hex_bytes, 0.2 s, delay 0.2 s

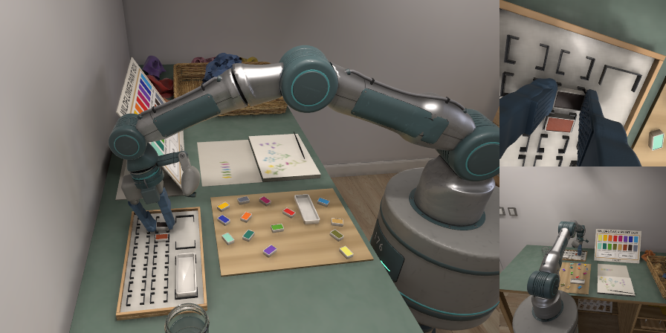R -178 637 709, 22 97 3, 96 -23 15, 28. Base. Camera 671, 2 55 84, 100 -4 0

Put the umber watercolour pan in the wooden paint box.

8018097FD80080080093D800800800
